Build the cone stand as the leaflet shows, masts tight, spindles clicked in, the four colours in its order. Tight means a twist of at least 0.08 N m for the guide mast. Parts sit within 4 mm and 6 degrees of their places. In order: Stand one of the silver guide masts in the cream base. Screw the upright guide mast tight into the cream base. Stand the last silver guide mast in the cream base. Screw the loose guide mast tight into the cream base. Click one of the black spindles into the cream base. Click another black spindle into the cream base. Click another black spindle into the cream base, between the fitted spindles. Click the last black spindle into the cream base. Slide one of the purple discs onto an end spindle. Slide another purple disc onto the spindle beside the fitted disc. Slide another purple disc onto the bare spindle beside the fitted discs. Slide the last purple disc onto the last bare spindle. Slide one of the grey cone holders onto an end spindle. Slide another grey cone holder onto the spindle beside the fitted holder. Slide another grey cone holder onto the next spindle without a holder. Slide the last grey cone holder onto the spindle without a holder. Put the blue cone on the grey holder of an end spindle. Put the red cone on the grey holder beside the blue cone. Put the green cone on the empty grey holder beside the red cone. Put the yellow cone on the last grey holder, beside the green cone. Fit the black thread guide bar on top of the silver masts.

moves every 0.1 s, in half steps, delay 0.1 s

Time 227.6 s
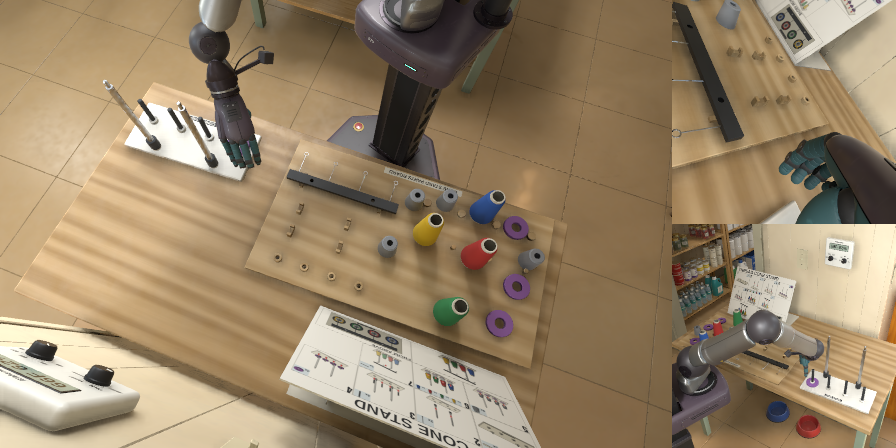C570 R459694369501600499530499404069t515505624i521589626m504588626r488589621l473589609e478582451

R621476417e530462439
R623476418498504499500e533466434
R621478417e535468430
R622478415e537470425
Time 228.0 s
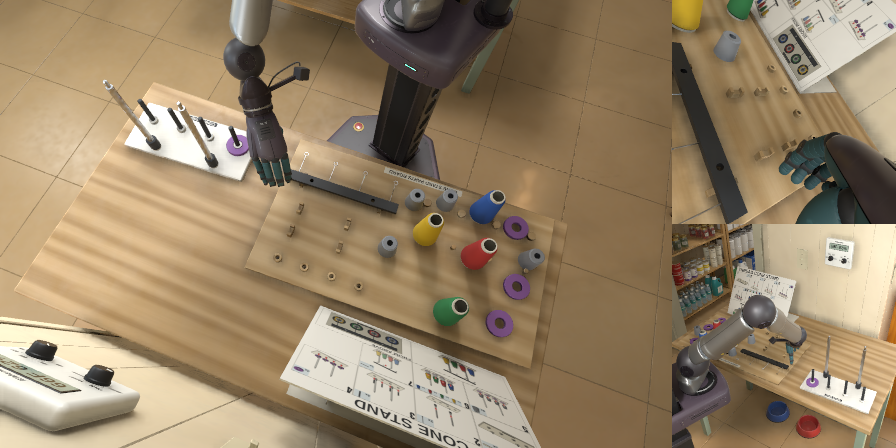C570 R478690356501600499528498404069t515505624i521589626m504588626r488589621l473589609e484576441

R622480415500504500500e542472420
R624480416e549472415
R621480417499504502500e556472412
R621478417
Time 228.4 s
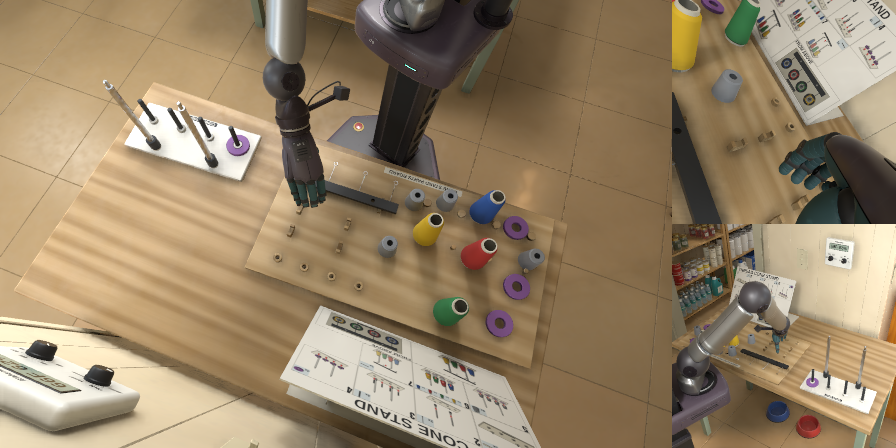C570 R497687342501600499526499404069t515505624i521589626m504588626r488589621l473589609e491571427

R621478417497504501500
R621478417
R621478417498504499500
R621478417500504500500
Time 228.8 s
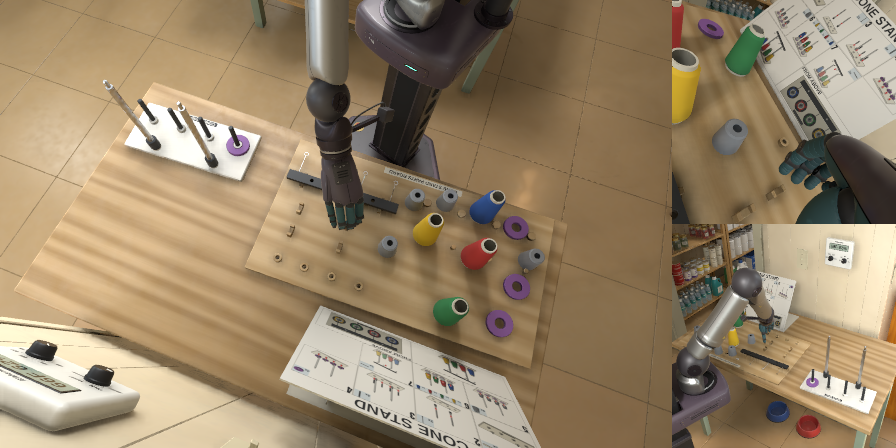C570 R516684329501600498525498403069t515505624i521589626m504588626r488589621l473589609e503567413

R621478417500504500500
R621476417
R621476417498504499500
R621476417
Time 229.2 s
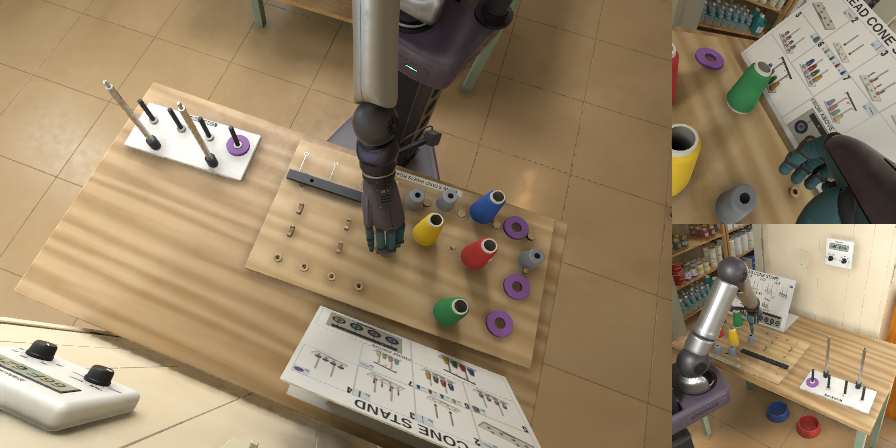C570 R535681315501600499523499403069t515505624i521589626m504588626r488589621l473589609e522565401

R623478418497504501500
R623478418
R623478418499504502500
R621478417
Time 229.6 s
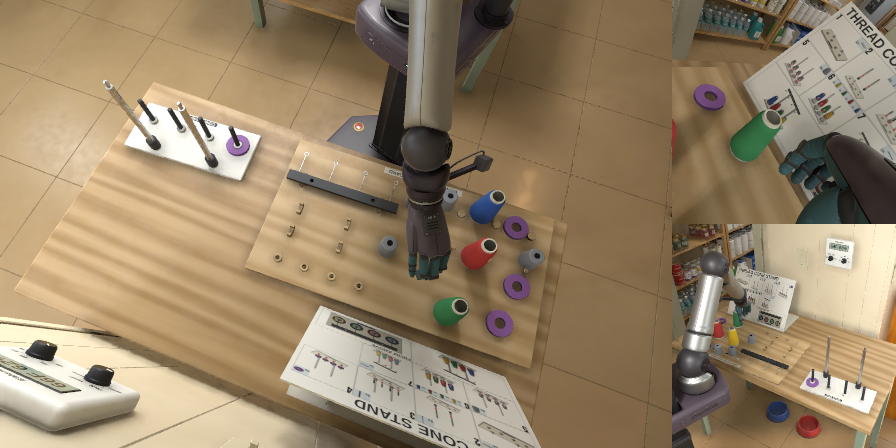C570 R554678302501600499521498402069t515505624i521589626m504588626r488589621l473589609e542567392

R623484418
R623492418497502501500
R620506419e618566456
R617524419498504499500e613580453
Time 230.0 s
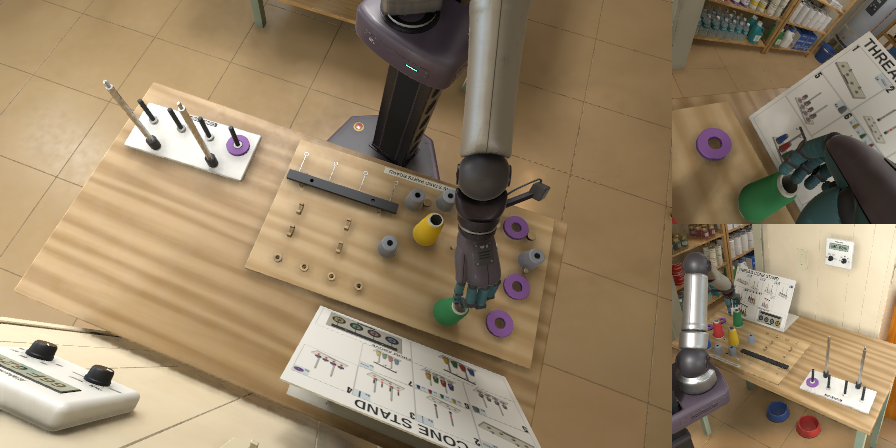C570 R573676288500600499519499402069t515505624i521589626m504588626r488589621l473589609e561574386

R609548426e600592449
R597576436e581602445
R575594452e560600450
R548602469497502501500e541592456
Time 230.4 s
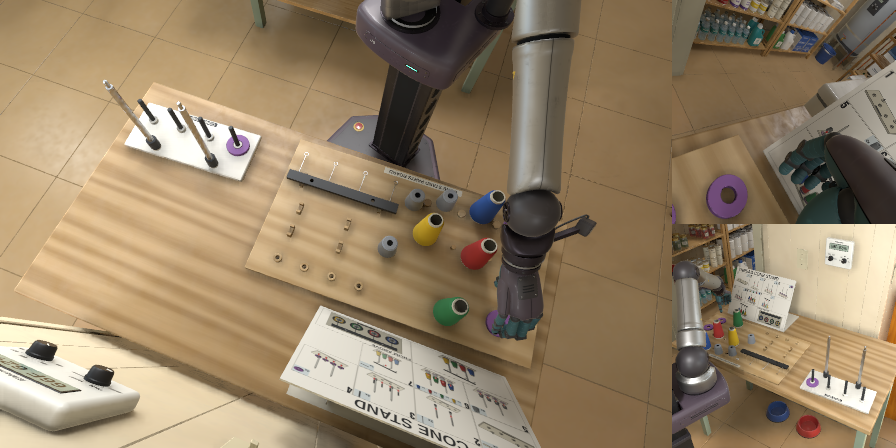C570 R590684276501600499518499402069t515505624i521589626m504588626r488589621l473589609e576588378

R527592483
R512574495
R505548498
R501526503
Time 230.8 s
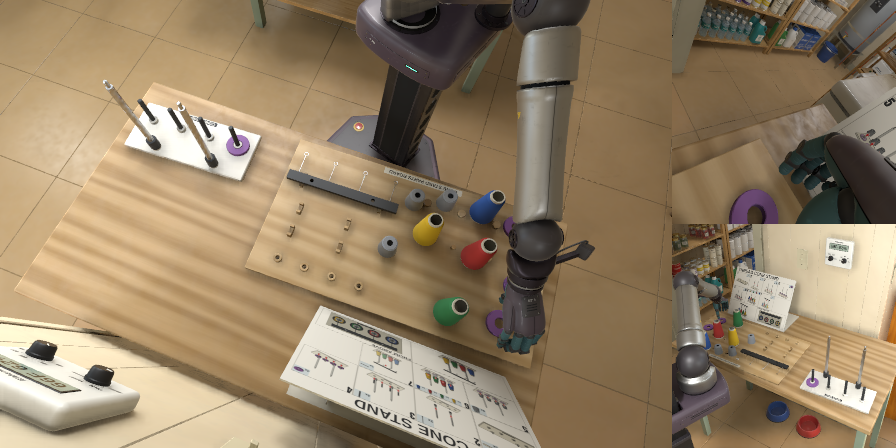C570 R595699273500600498517498401069t515505624i521589626m504588626r488589621l473589609e578598373

hold
R500502504500500500500
hold
hold
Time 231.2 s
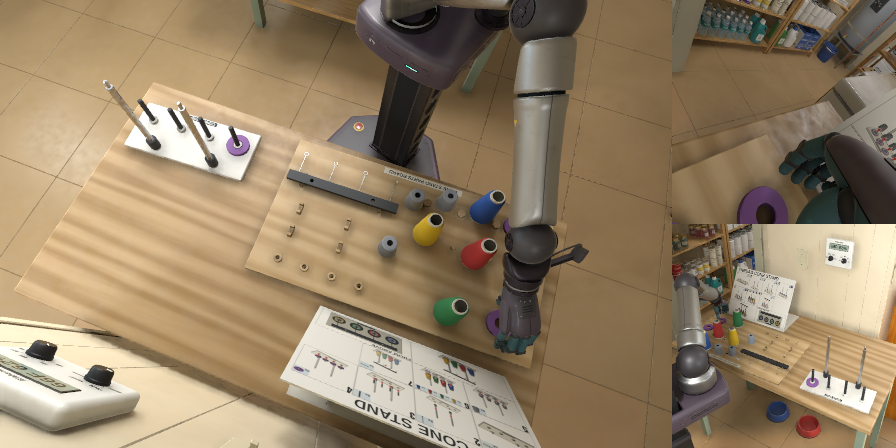C570 R595701273500600498517498401069t515505624i521589626m504588626r488589621l473589609e578599373

R499504502
R499512502
R499524502
R498530504t500505500i500497500m500495500r500495500l500497500
R498530504l500497500
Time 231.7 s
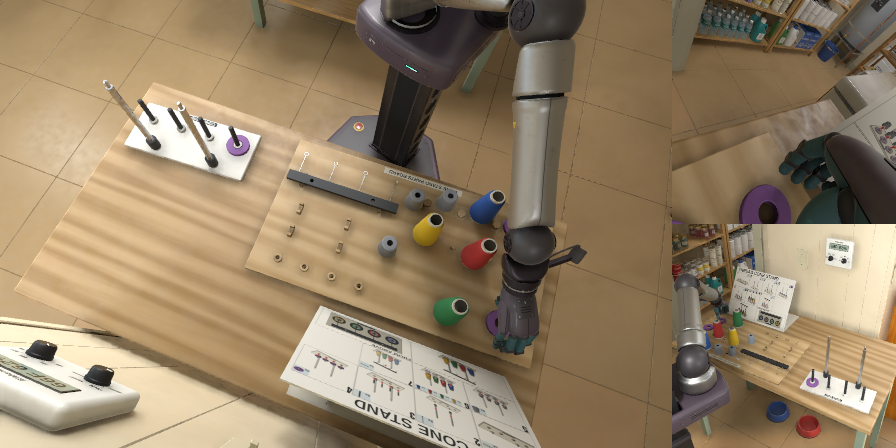C570 R595703272500600498517498401069t515505624i521589626m504588626r488589621l473589609e578601372

R498526504t500505500i500497500m500495500r500495500l500498500
R499516502500502500500t500505500i500496500m500495500r500495500l499501499
Rt500505500m500495500r500495500l499503498
Rt500504500i500496500m500495500r500495500l499504498
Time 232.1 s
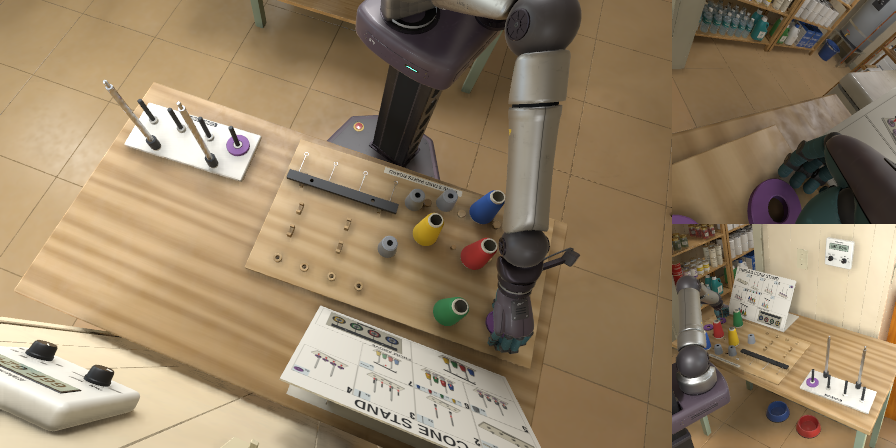C570 R595708272500600498516498401057t515511624i521584626m504581626r488582621l473582611e579603371

Ri500496500m500494500r500495500l499508498
Rt501500500i500496500m500500499r500495500
Ri500495500r500495500
Ri500494500r500495500
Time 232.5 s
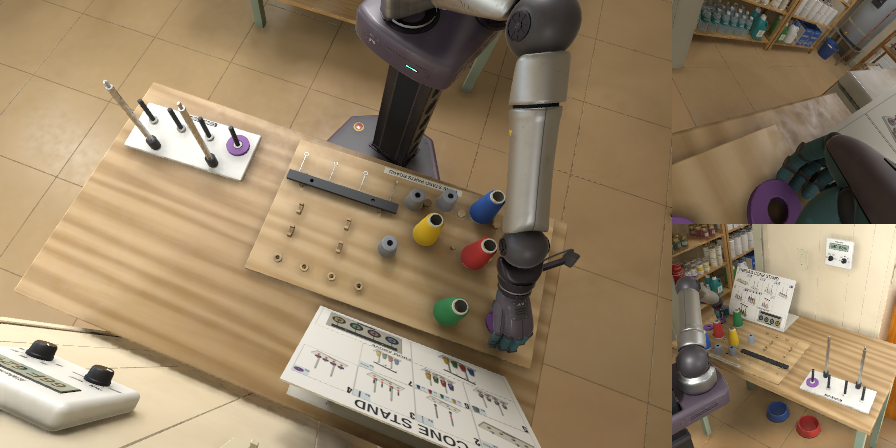C570 R595708272500600499516499401054t515510624i521580626m504579625r488576621l472589609e579603371

Rt500503500i500499499m500499500r500499500
Rt500509499i500497499m500498500
Rt501515499i499495499m500496500
R501492503t501516498i499493499
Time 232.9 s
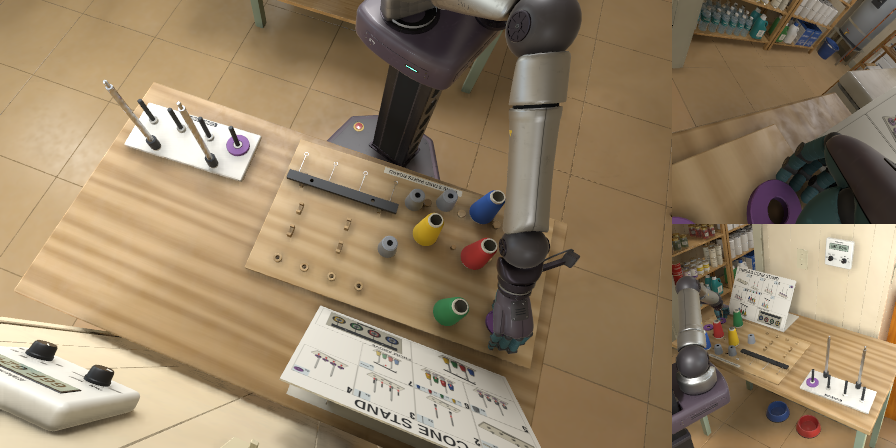C570 R595708272500600499516499401053t515511624i521578625m504579625r488574621l472590609e579603371

R500478500t501516498i499492499m501495499r500499500
R499452502i500491499
R494422508500504500500i500490499
R483398520500508500500r500499500
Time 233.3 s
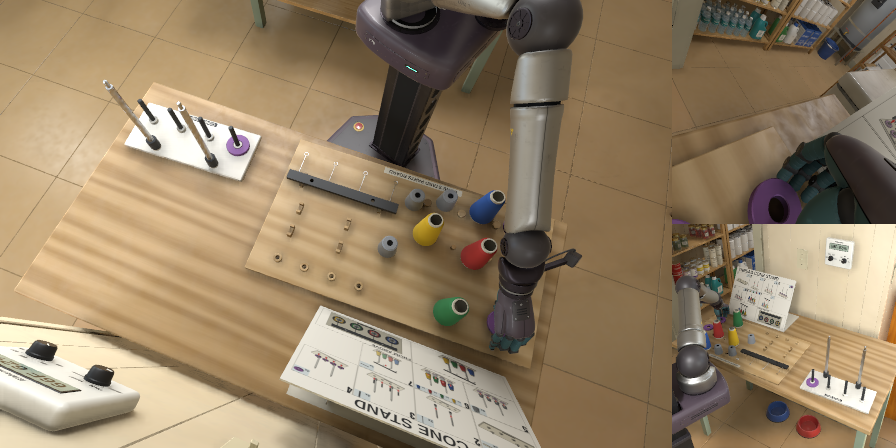C570 R595704272500600499516499401051t515513624i521579625m504579625r488573621l472590609e579600372

R467382537500510500500
R449384559500512500500
R429396578500514500500
R416418594500516500500
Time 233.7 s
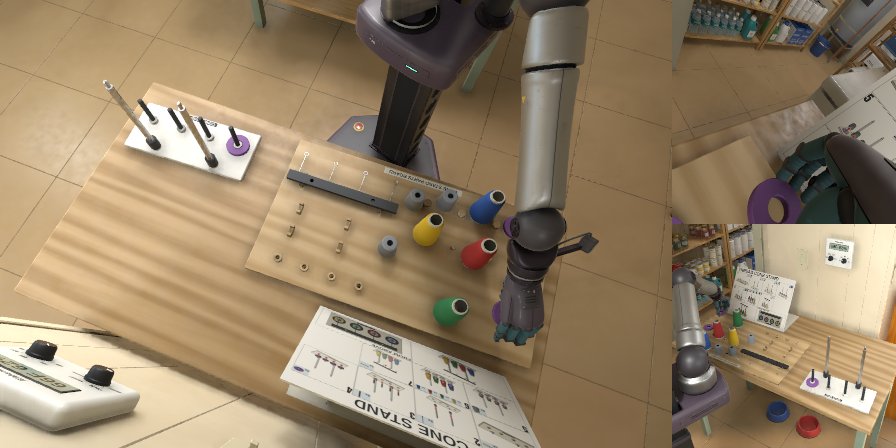C570 R589687278500600498511498401051t515513624i521579625m504578625r488572621l472590609e577584382

R405440606500516500500
R398460611502518501500
R394476616502518501500
R394486616502520501500
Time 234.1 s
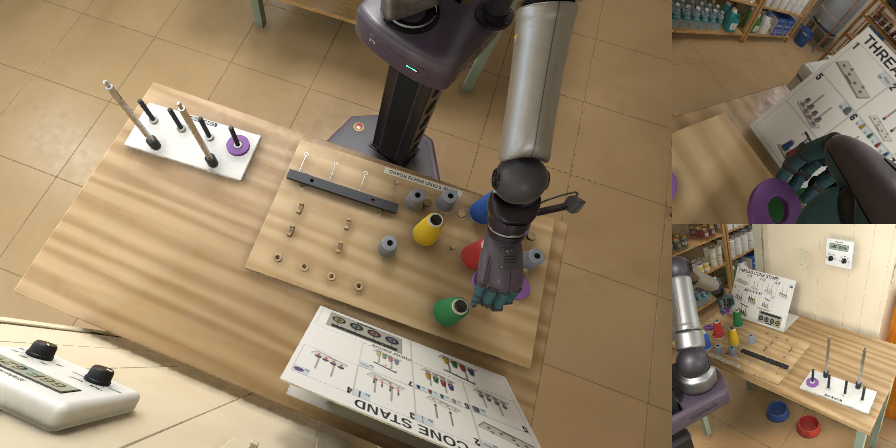C570 R575677294500600498501498400051t515513624i521579625m504578625r488572621l472590609e571570394

R394494616500520500500
R393498617500520500500
R394498618502522501500
R394498618502522501500
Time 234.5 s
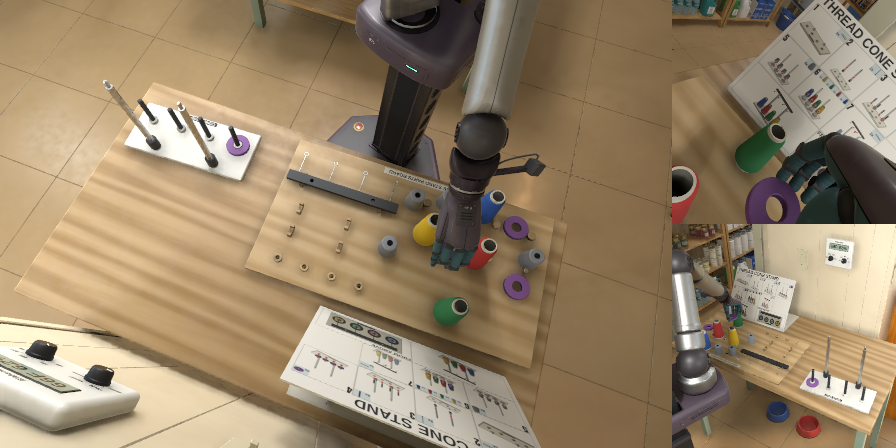C570 R558676311500600498490498400051t515513624i521579625m504578625r488572621l472590609e562561404

R395498617502522501500
R394498616500522500500
R394500616500524500500
R394500616500524500500
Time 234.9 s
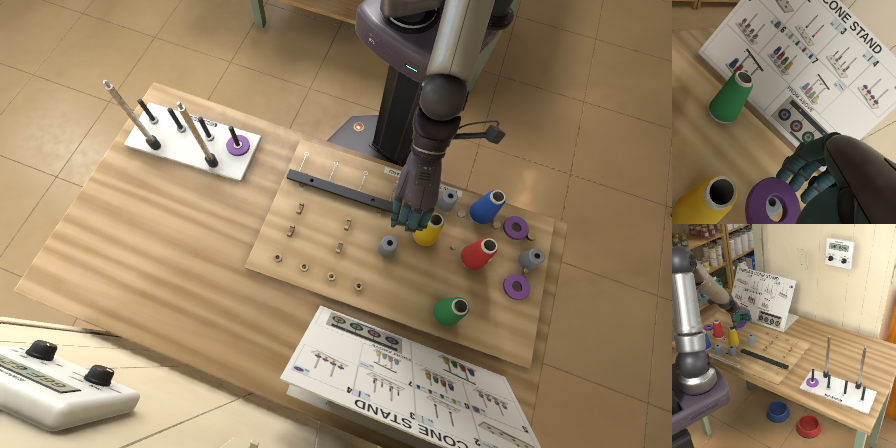C570 R541676329500600498478498402051t515513624i521579625m504578625r488572621l472590609e554555414

R395500617502524501500
R394498616502524501500
R392498615502524501500
R391498612500524500500
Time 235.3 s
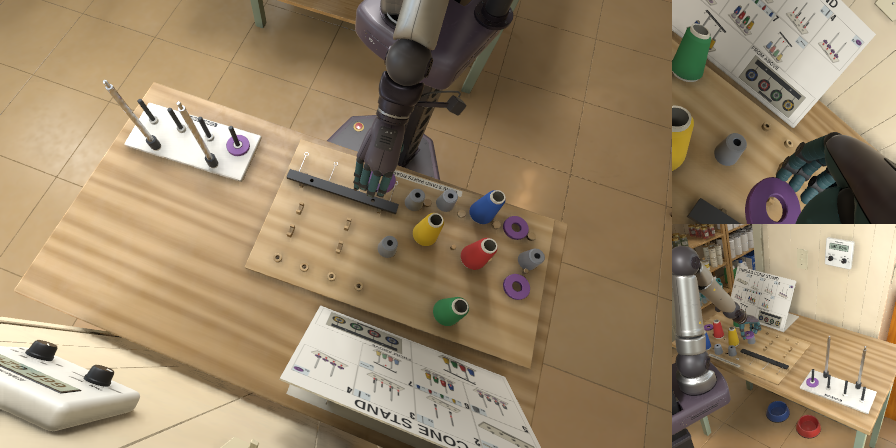C570 R524676347499600498465498406051t515513624i521579625m504578625r488572621l472590609e545552424

R390500605500522500500
R393498595500520500500e458492550
R397498584502520501500e465496540
R400498574502518501500t502514499m499495499e466498534
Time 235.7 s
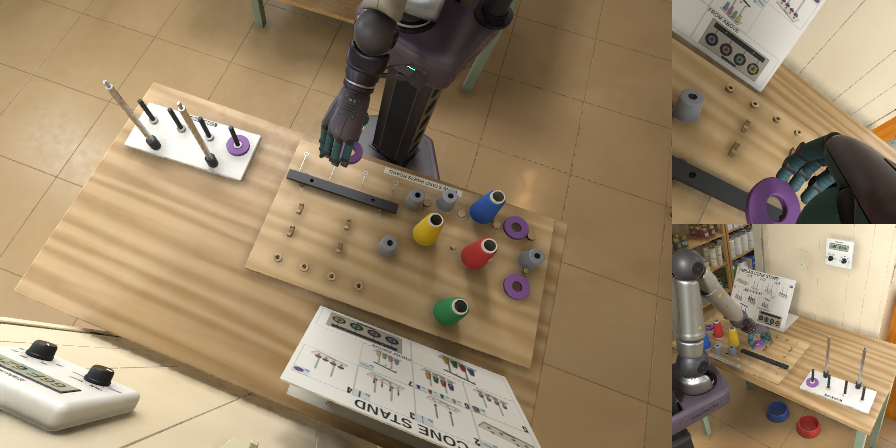C570 R507676363500600498454498411051t515513624i521579625m504578625r488572621l472590609e538550433

R401500568502518501500e460502533
R396500565500518500500e453504534
R389498561500518500500
R375496556500518500500
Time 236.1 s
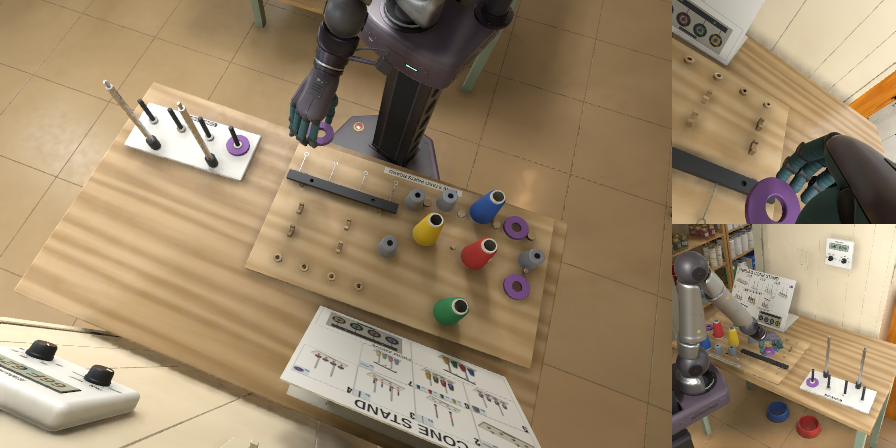C570 R491676373499600499446499416050t516513624i521579625m503577625r488572621l472590609e530551438

R364496552500518500500
R353496547499520502500
R350498540499520502500
R347498532499518502500
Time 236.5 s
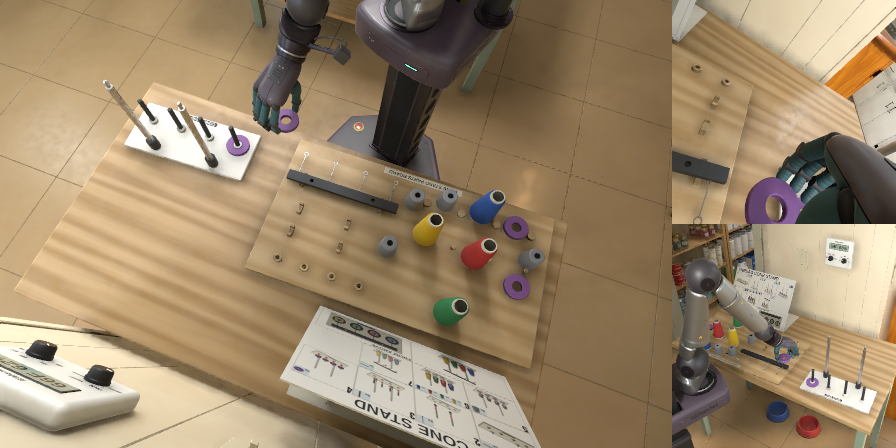C570 R470676381499600499438499422050t516513624i521579625m503577625r488572621l472590609e516554447

R346500527500518500500
R345502524500516500500t500515498m501496499
R348508522500516500500e404564549
R361516519501512503500e412566537
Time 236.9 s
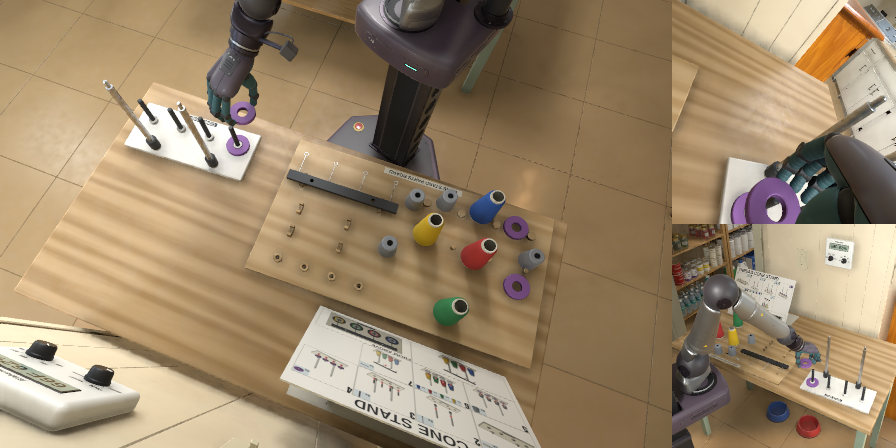C570 R446676384500600499431499428050t516513624i521579625m504577625r488572621l472590609e500563456

R381522516501510503500e423562525
R414528513501508503500e443548506
R446530508e461530493
R475522505e480516487
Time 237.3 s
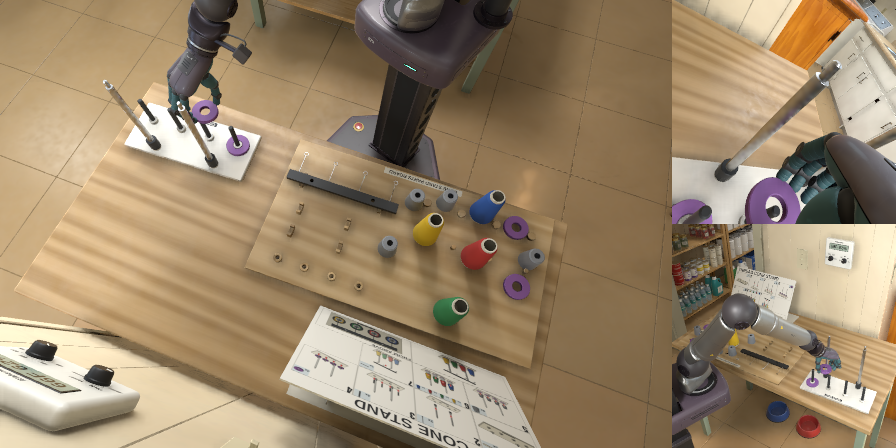C570 R427680387499600499427499432050t515513624i521579625m504577625r488572621l472590609e489572459

Re492506489
hold
hold
hold
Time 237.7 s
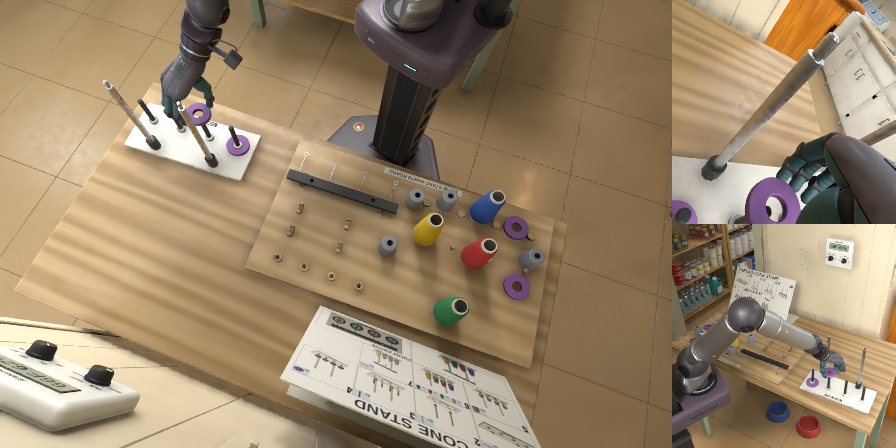C570 R425682387499600499426499433050t515513624i521579625m504577625r488572621l472590609e488573458

hold
R502504501
R500512500
R500522500
R502530501
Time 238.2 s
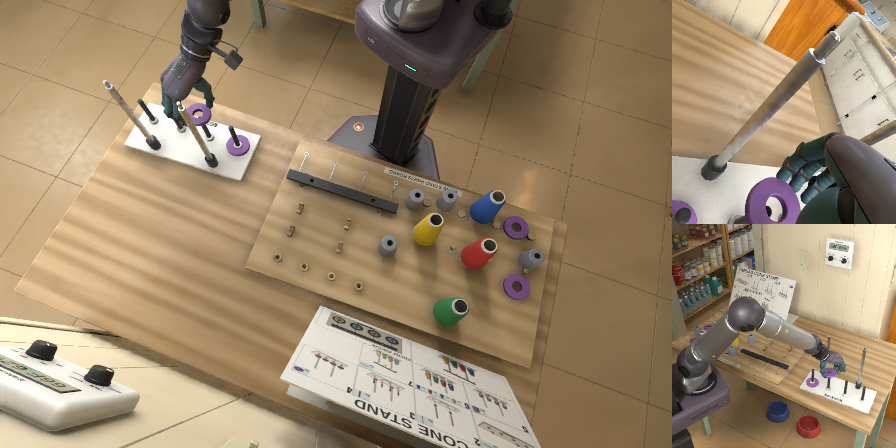C570 R425683387499600499426498432050t515513624i521579625m504577625r488572621l472590609e488573457

R502540501
R504550502
R502558501
R502560501
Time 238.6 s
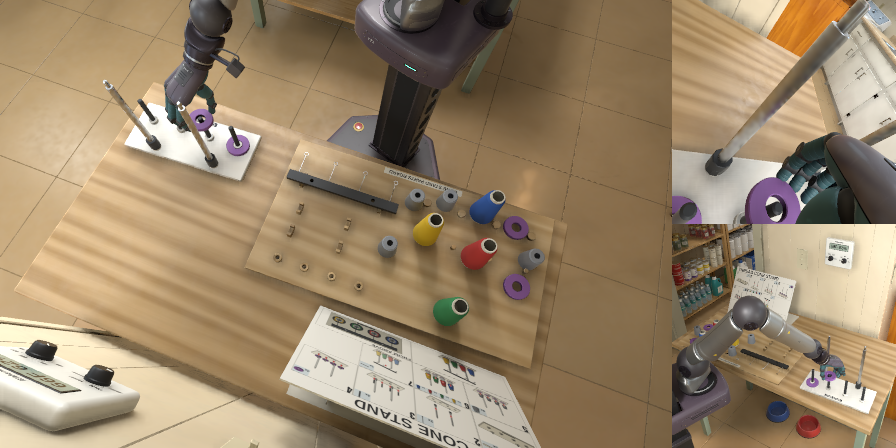C570 R425690387499600499426499432050t515513624i521579625m504577625r488572621l472590609e485575451

R501560503
R501558503
R502552501
R502544501
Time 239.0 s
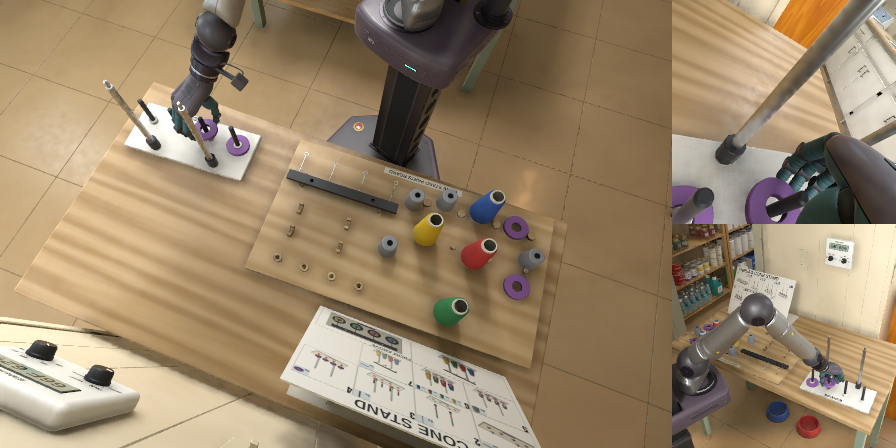C570 R425700387499600499426499432050t515513624i521579625m504577625r488572621l472590609e482577441

R502534501
R502524501t500511499i500493499m500497499
R502514501t500504500i500498500m500499500
R502506501498502499500t500499500i500501500m500501500r500501500l500501500
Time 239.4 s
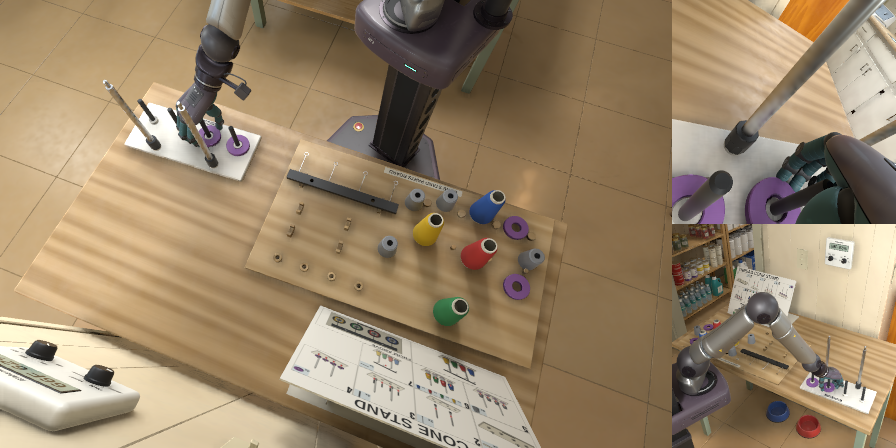C570 R425705387499600499426499432051t515513624i522579625m504578625r488572621l472590609e481579436

Rt500497500i500503500m500503500r500504500l500503499
Rt500495500i500505500m500505500r500506500l500505498
Rt500492500i500509500m500509500r500515500l500506498
Rt500495500i500506500l500502499
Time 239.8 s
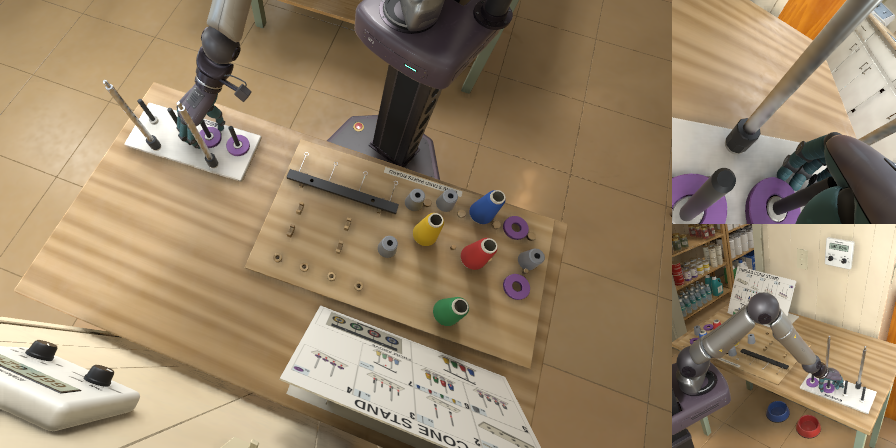C570 R425706387499600499426499433059t515509624i522583625m504582625r488577621l472593608e481580436

Rr500509500l500498501
Rl500496502
R502492501
R502478501i499500500
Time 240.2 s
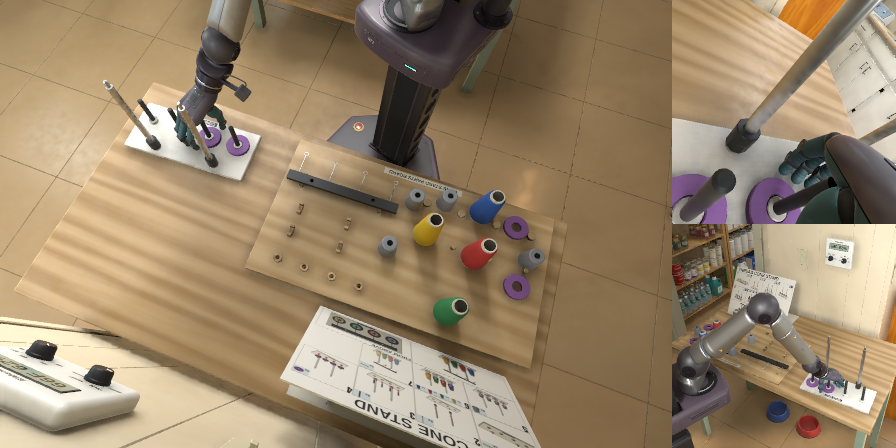C570 R425706387499600499426499433069t515505624i522588625m504588625r488589622l472592608e481580437

R504454502
R506426501500496500500
R520398501500494500500
R539380503500490500500
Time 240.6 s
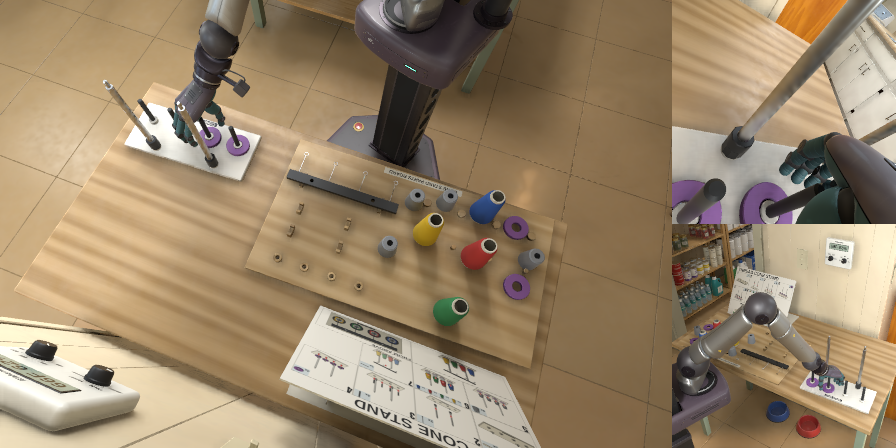C570 R425699387499600499426499432069t515505624i521588625m504588625r488589622l472591609e483576446

R566376503500488500500
R594390502500484500500
R620414500500482500500
R638440500500482500500
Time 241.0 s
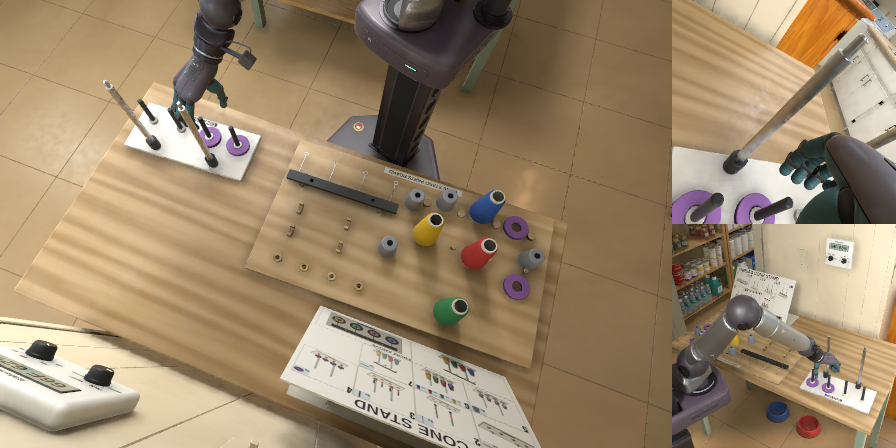C570 R435680387499600499431498428069t515505624i521588625m504588625r488589622l472591609e495568461

R649464500500480500500
R656484501499480497500
R658496497499480497500
R659504491499478497500
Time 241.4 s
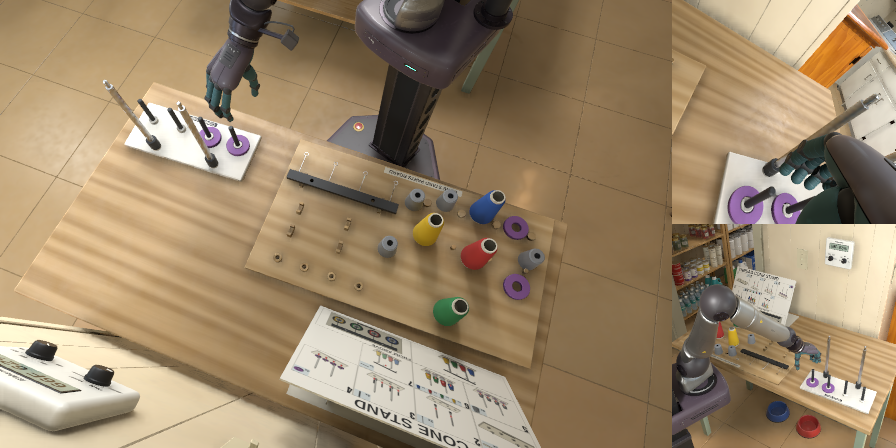C570 R458674387499600498439498421069t515505624i521588625m504588625r488589622l472591609e510559463

R657506481500478500500
R654506473500476500500
R651506462501476498500e584464431
R649506454499476497500e580472429
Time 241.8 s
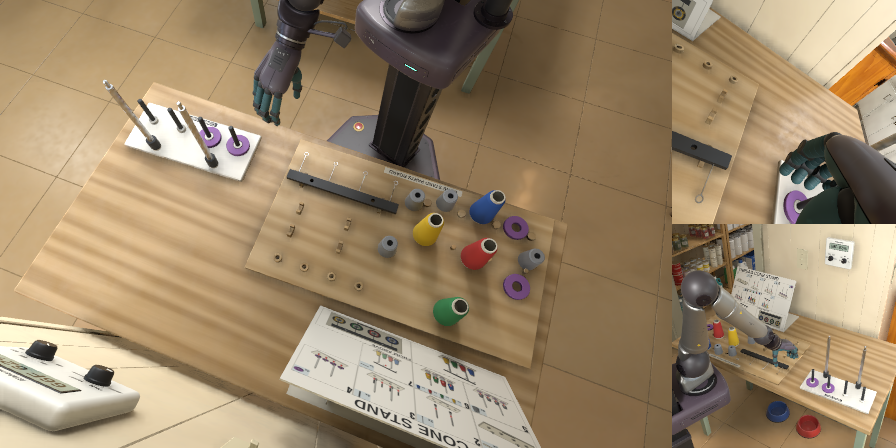C570 R483675384499600498449498414069t515505624i521588625m504588625r488589622l472591609e524553454

R639506447499476497500e572480432
R625504444498478499500e557488444
R611504443500480500500e538494454
R601504442500482500500
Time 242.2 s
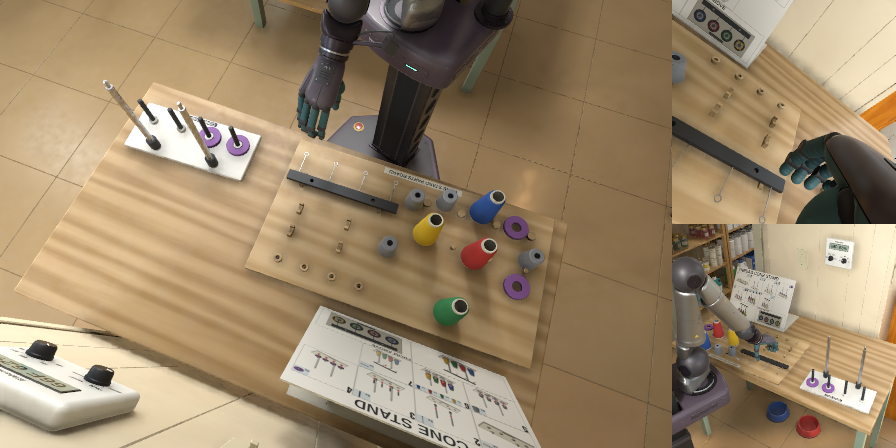C570 R504675376500600498460498408069t515505624i521588625m504588625r488589622l472591609e535550444

R593504443500482500500
R590504441498482499500
R588504436498482499500e503504456
R590504432498482499500e502506449
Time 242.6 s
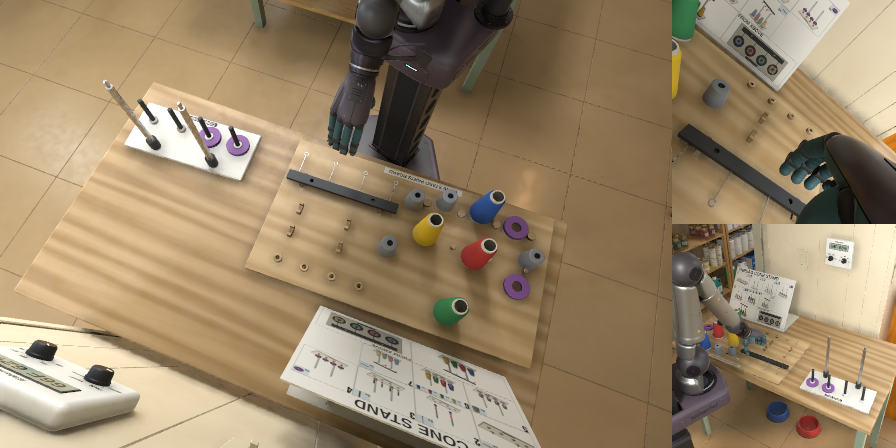C570 R517676368499600498468498405069t515505624i521588625m504588625r488589622l472591609e537549439

R592504429501480498500
R597504423501478498500
R604504415500478500500
R611504409500476500500
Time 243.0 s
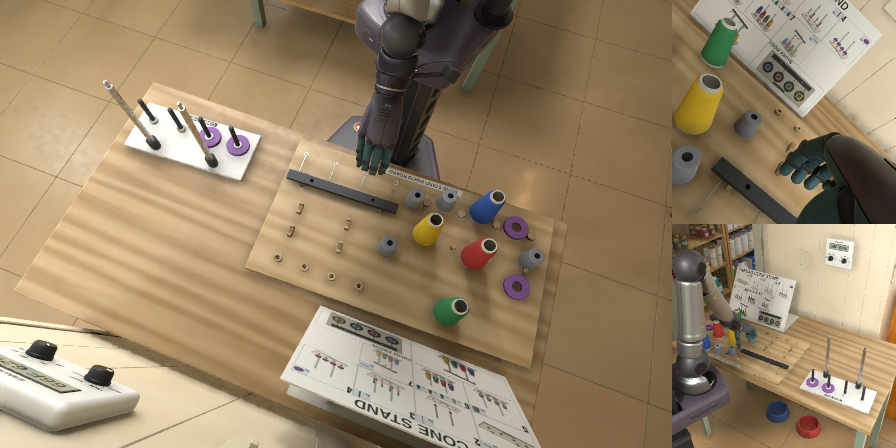C570 R533677355500600499480499402069t515505624i521588625m504588625r488589622l472591609e539551428

R618502406498476499500
R620502405498476499500
R621502403498476499500
R621502403500476500500
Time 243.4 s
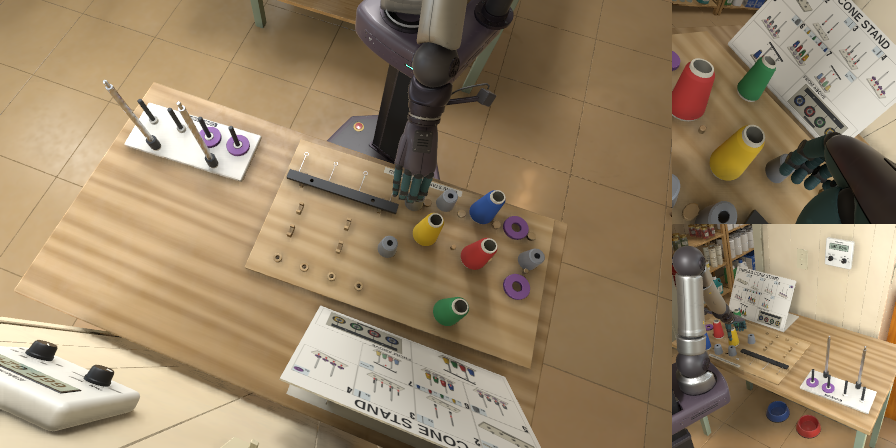C570 R551678340500600499492499400069t515505624i521588625m504588625r488589622l472591609e548554416

R621502403500476500500
R623502404497476501500
R623502404497478501500
R621504403498480499500
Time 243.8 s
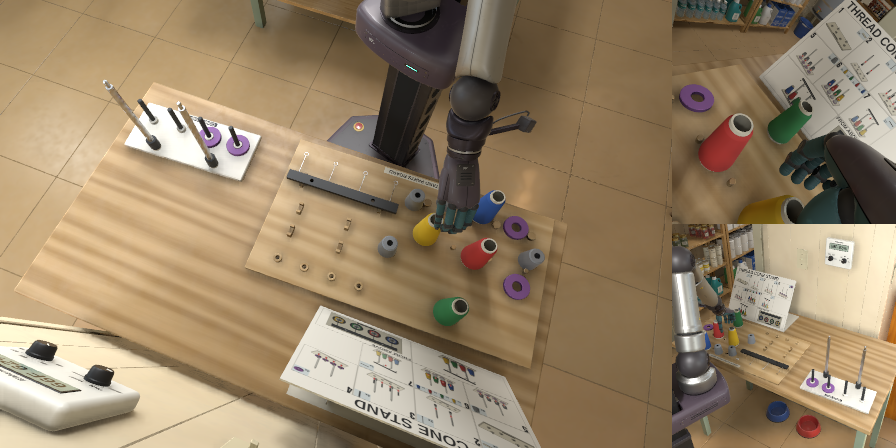C570 R570679324500600499506499400069t515505624i521588625m504588625r488589622l472591609e565560407

R619508403498480499500
R618516404498480499500e599572450
R615528407498482499500e592580447
R610546411498484499500e581590441
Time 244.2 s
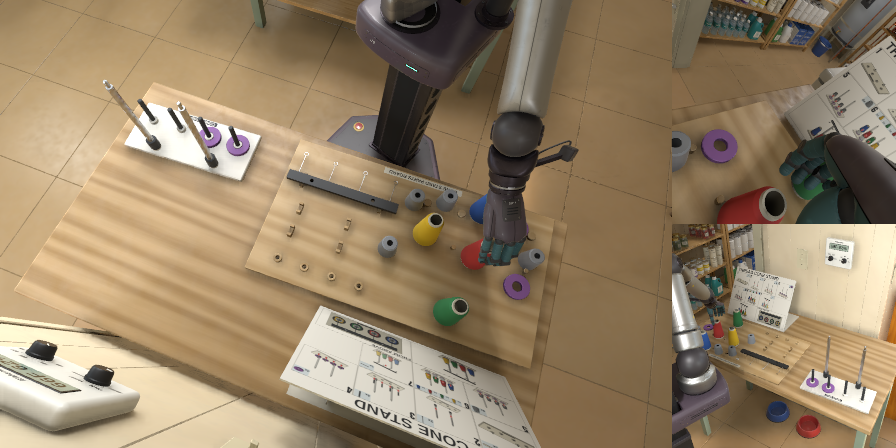C570 R589681308501600499516499401069t515505624i521588625m504588625r488589622l472591609e581570399

R602562418498484499500e564594434
R582580435498488499500e540590433
R558588454498490499500
R532580474498494499500
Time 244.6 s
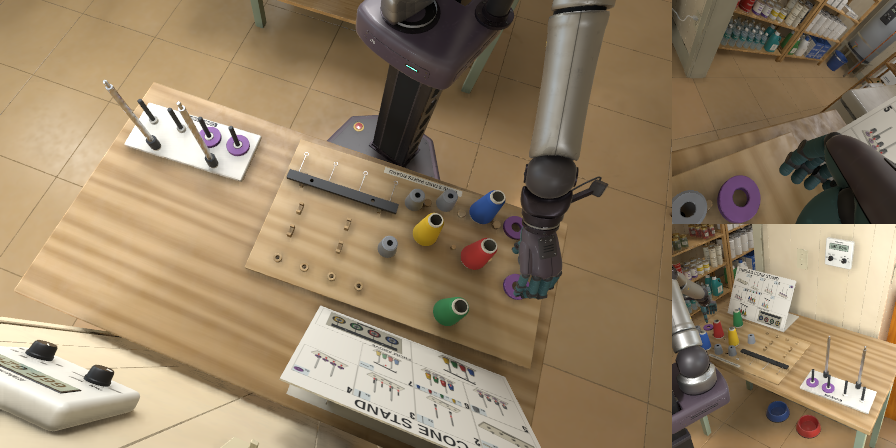C570 R605691295501600499525499403069t515505624i521588625m504588625r488589622l472591609e590584389

R515562490498496499500
R504538497
hold
hold
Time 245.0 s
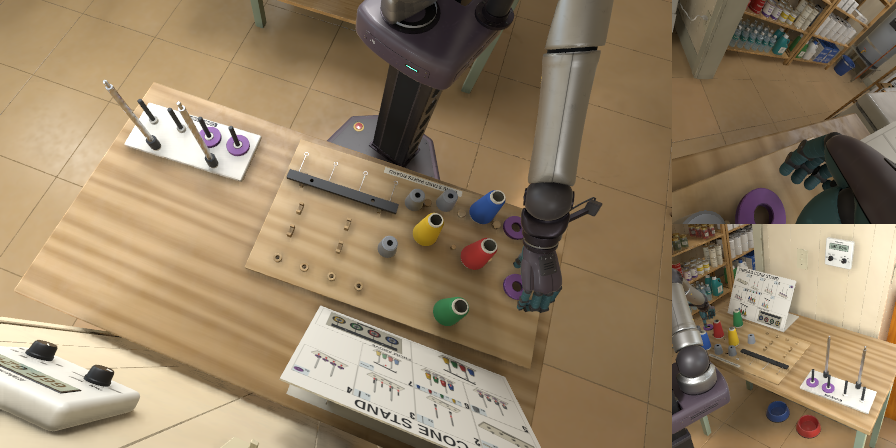C570 R608700293501600499527498404069t515505624i521588625m504588625r488589622l472591609e588589384

hold
hold
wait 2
R495498504
hold
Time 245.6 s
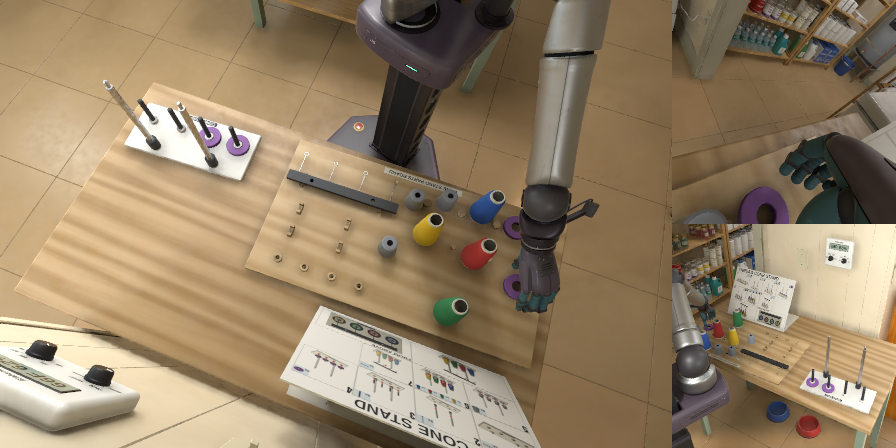C570 R608701293501600498527498404069t515505624i521588625m504588625r488589622l472591609e588589384

hold
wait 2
R501504503
R501512503500498500500
R501524503
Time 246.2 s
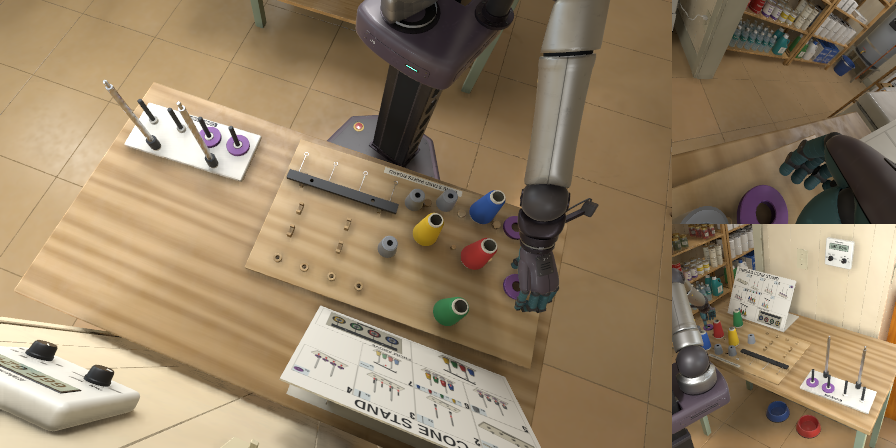C570 R608701293501600498527498404069t515505624i521588625m504588625r488589622l472591609e587589383

R499532502t500505500i500495500m500495500r500495500l500495501
R499532502l500494501
R499528502t500505500i500495500m500495500r500495500l500495500
R499516502t500505500i500495500m500495500r500495500l500496500
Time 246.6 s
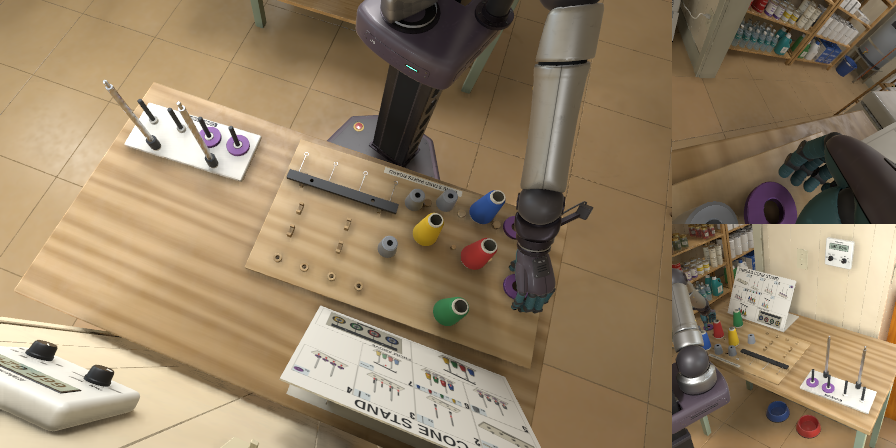C570 R608706293501600499528498404060t515509624i521584625m504584625r488584622l472585610e585592380

R501506503499502502500i500495500m500495500r500495500l500496500
Rt500504500i500495500m500495500r500495500l500496500
R500500504499500502500t500499500i500495500m500495500r500495500l500496500
Rt500504500i500499500m501500500r500495500l500496500
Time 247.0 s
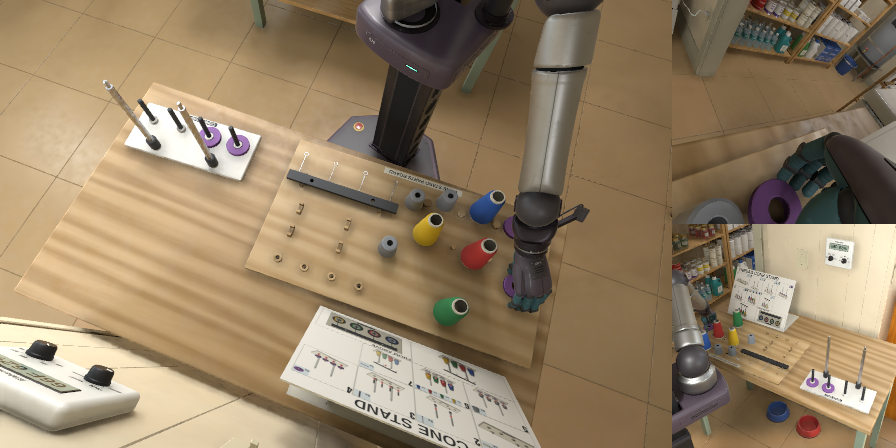C570 R608708293500600498527498404054t515511624i521579625m504579625r488578622l472580609e587593381

Rt501510500i500497500m500499500
Rt501516498i500495499m500498499
R499500502i500493499
Rt501516498i500491499m500495499r500498500l500498500
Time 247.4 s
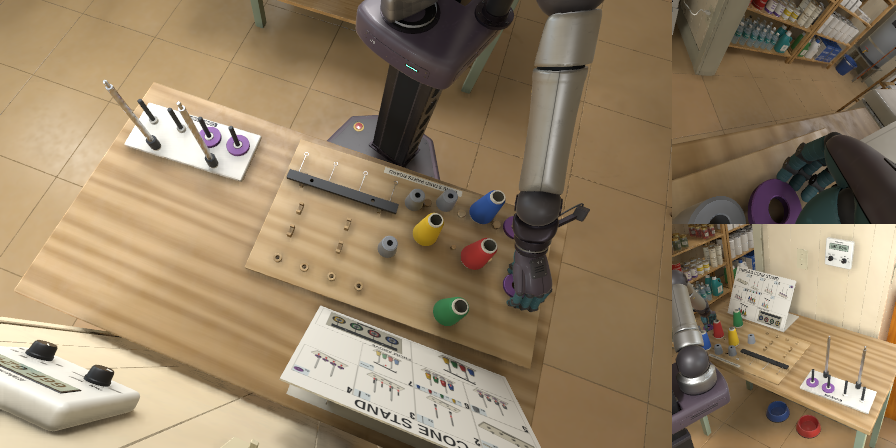C570 R608708293500600499527499404052t515513624i521579625m504579625r488574622l472577609e586593380

Rm500494499l500497500
R499492502
R498480504
R497456505
R496428507
